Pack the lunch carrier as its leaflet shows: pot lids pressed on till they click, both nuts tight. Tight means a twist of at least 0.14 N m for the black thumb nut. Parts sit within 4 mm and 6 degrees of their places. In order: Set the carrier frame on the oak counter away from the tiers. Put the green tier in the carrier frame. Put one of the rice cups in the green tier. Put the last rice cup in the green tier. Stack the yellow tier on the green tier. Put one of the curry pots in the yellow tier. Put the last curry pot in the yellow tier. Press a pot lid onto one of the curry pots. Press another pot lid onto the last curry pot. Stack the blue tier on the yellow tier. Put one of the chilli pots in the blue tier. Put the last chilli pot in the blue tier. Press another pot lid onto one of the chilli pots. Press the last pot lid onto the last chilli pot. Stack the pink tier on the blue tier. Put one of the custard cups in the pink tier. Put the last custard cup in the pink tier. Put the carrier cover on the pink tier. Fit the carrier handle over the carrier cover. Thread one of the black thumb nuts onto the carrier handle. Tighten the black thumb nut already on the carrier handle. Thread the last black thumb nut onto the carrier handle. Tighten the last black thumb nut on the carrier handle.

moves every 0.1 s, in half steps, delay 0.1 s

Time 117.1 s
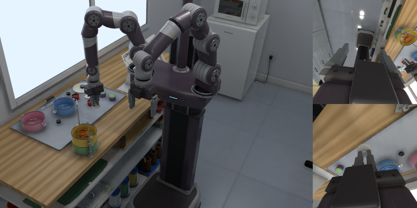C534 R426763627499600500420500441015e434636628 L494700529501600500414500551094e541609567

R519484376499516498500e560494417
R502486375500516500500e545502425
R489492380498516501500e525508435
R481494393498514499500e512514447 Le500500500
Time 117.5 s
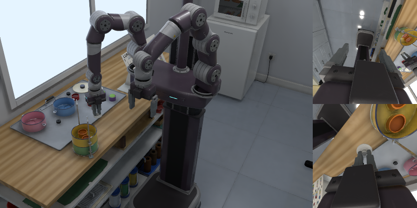C534 R431761601500600501413500451015e445635609 L494700529501600500414501551094e541609567

R478498413498510499500
R481498433498508499500
R488498456498506501500
R493498475498504501500
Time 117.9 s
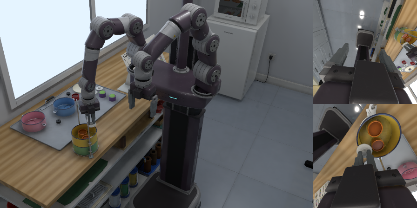C534 R426760583500600501409501458015e446638600 L494700528501600500414500551094e541609567

R497498488
hold
hold
hold
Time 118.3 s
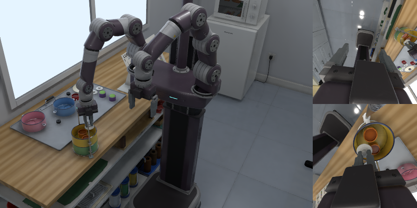C534 R425760579500600500408500460015e446639598 L494700529501600500414500551094e541609567

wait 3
R503498503
hold
R502498501
hold
R501498498
R497498482
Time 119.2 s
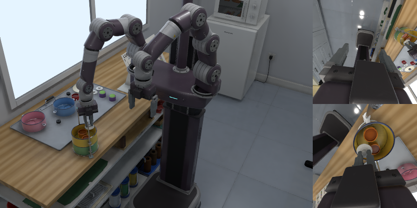C534 R425760579500600500408500460015e446639598 L494700529501600500414500551094e541609567

R493500467
R490508455
R489518453
R494530471
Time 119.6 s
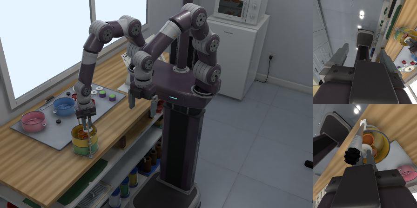C534 R423761573500600501408501460015e445641595 L494700529501600500414500551094e541609567

R497538490
R500532500
R501522502
R502514501
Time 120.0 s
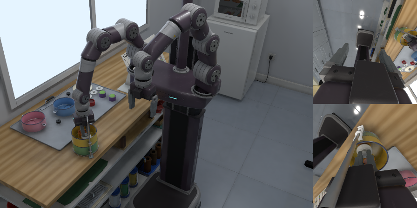C534 R422768569501600501408501460015e443648591 L494700529501600500414500551094e541609567

R505514503
hold
hold
R504508505
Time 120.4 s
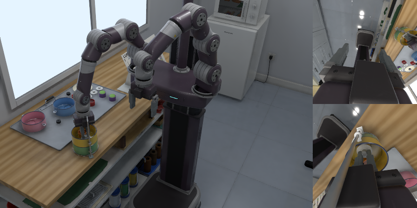C534 R421770569499600499408499460015e443649591 L495700529501600500414500551094e541609566

R502500501
hold
hold
R502498501
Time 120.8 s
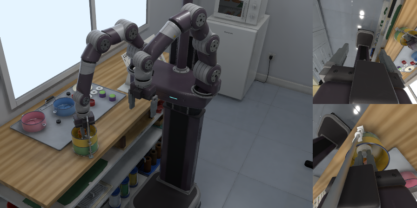C534 R422770569500600501408500460015e443650590 L494700529501600500414500551094e541609567

hold
hold
hold
R502498501500500500517
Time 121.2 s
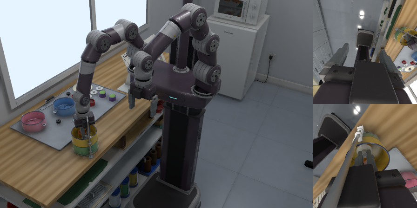C534 R422770569500600500408500460015e443650590 L494700529501600500414500551094e541609567

hold
hold
hold
R501490502
R501470502498500501500
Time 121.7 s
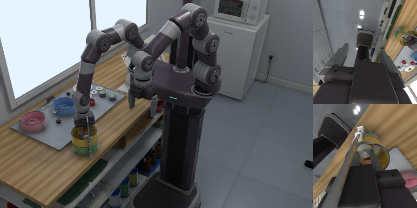C534 R422770569500600500408500460032e443650590 L494700529501600500414500551094e541609567

R505456511
R511456532
R528466555
R558482565500502500500
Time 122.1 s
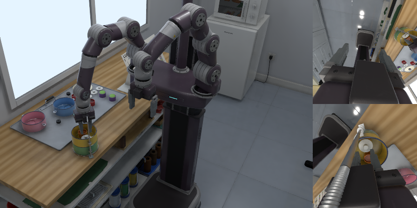C534 R422763572500600499408500460032e445643594 L494700529501600500414500551094e541609567

R578494572500504500500
R581504583502506499500
R557508598502508499500
R509512614502508499500
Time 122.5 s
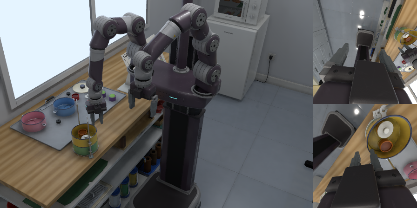C534 R437761587500600499407499462032e450636601 L494700529501600500414500551094e541609567

R470514623502506499500e463510583 Le499500498
R454516625500506500500e462516596 Le500498500
R452516626500506500500e463518598
R452514626500506500500e470520602 Le501502502
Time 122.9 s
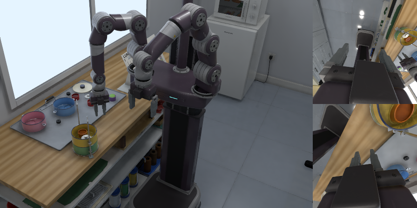C534 R434764612500600500406499467032e444638616 L494700529501600501414500551094e541609566

R453514623500506500500e480520601 Le500498500
R451512624500506500500e480520599
R453514627502506501500e480524593 Le500500500
R453516627502506501500
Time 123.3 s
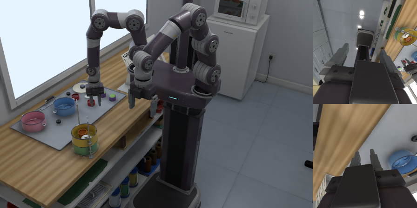C534 R424768638501600498404500471032e439642638 L494700529501600500414500551094e541609566

R451514628502506501500
R452514626504506501500
R453514623504506501500
R456514616502506501500
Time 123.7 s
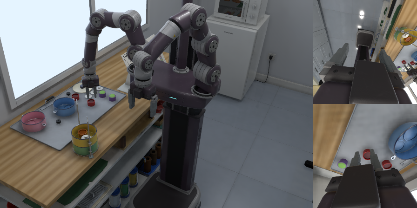C534 R414771664500600498403500475032e436648656 L494700529501600500414500551094e541609567

R461512604502506501500
R468508586
R475506565
R485502542502502501500
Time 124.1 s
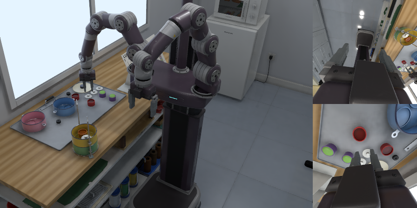C534 R406774686500600499402500479032e434655668 L494700529501600500414500551094e541609566

R492500523
R496498509
hold
hold
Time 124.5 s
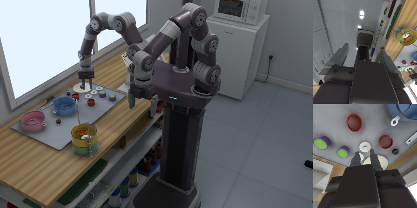C534 R403775692500600499402500480032e434657671 L494700529501600500414500551094e541609567

hold
hold
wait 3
R502514499
R502530499
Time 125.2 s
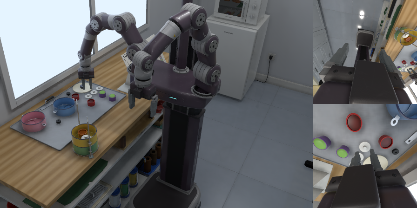C534 R403775692500600500402500480032e434657671 L494700529501600500414500551094e541609567

R502544499
R502550501502500499500
R504546501
R502538499
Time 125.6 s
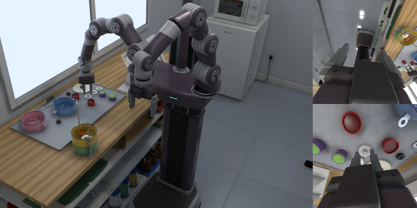C534 R403785692501600500402501479032e431665673 L494700529501600500414500551094e541609567

R502526499
R502514499
R502504499
R502500499
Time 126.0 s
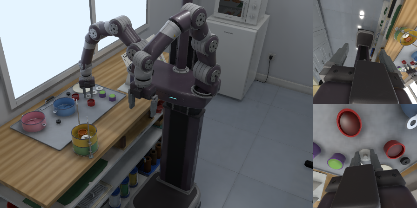C534 R403790692501600500402501480032e430671673 L494700529501600500414500551094e541609567

hold
hold
R502498499500500500468
hold
hold
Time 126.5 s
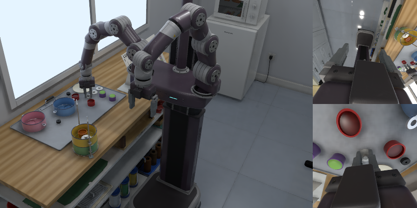C534 R404791692501600500402501480015e430671673 L494700529501600500414500551094e541609567

hold
R502494499
R502478499
R502458499
R502436499
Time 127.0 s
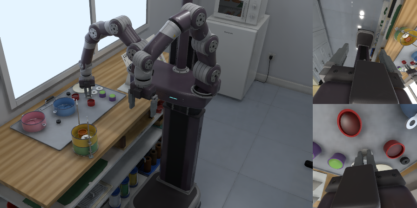C534 R404789692500600500402501480015e431669673 L494700529501600500414500551094e541609567

R502420499
R503412497498500501500
R506412490
R512416470
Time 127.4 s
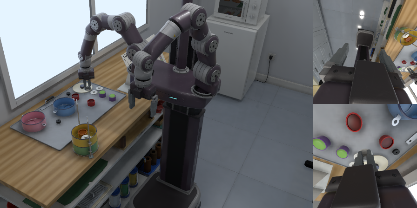C534 R404773692500600501402500480015e434656671 L494700529501600500414500551094e541609566

R520426447
R531450419
R537476396
R542494384
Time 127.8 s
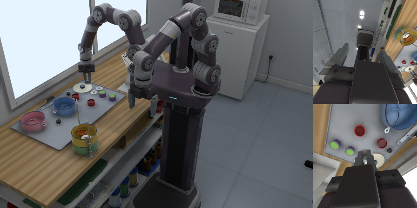C534 R407758681499600501402499480015e439641662 L494700529501600500414501551094e541609566

R544500382
R544502382
R546502381
R546500381e517492429 Le500498500
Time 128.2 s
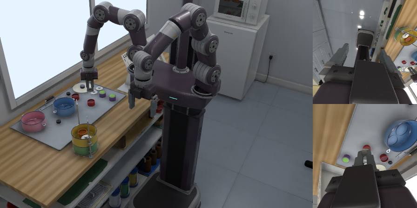C534 R415758657499600501402500480015e442636648 L494700529501600500414501551094e541609567

R546502381498500499500e519494426
R543502380e516498425
R541502380
R535500378
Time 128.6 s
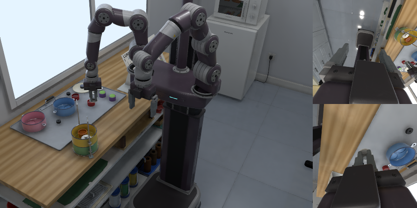C534 R423759631499600501402500480015e445635632 L494700529501600500414501551094e541609566

R526502377
R515502375
R505500376
R497500387
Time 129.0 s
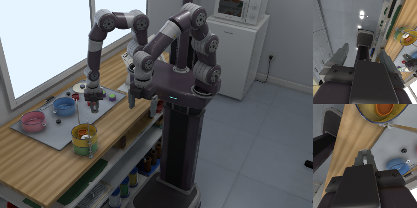C534 R428759605499600501402500480015e448635615 L494700529501600500414500551094e541609566

R492500396
R489500416
R490500436
R493500458
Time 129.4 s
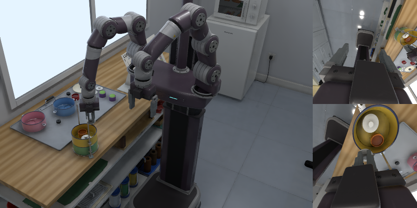C534 R426760584500600501402500480015e449639603 L494700528501600500414500551094e541609567

R497498476
R499498488
hold
hold
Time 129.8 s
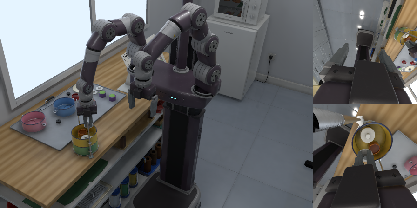C534 R424760578500600500402500480015e449640600 L494700529501600500414500551094e541609567

hold
hold
hold
R503498503
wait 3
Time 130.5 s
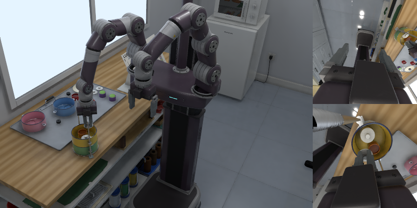C534 R424760578500600500402500480015e448640600 L494700529501600500414500551094e541609567

R486498502
R468500503
R461512501
R463526502
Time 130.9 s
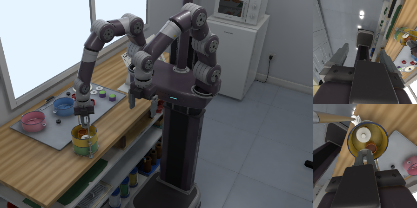C534 R420760578500600500402500480015e446641600 L495700529501600500414500551094e541609567

R480536502
R494536502
R502528499
R502520501
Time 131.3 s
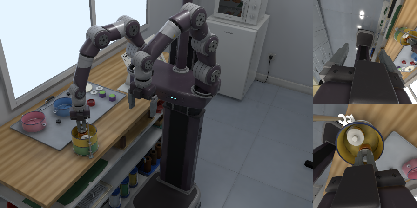C534 R416768578500600500402500480015e442648599 L494700529501600500414500551094e541609567

R502514501
R502510501
hold
hold
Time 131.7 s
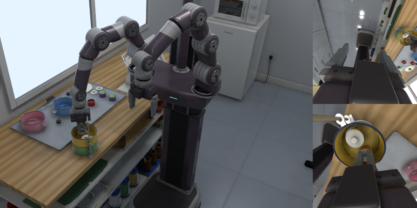C534 R416770578500600500402500480015e441651598 L495700529501600500414500551094e541609567

R502502501
R502500501
hold
hold
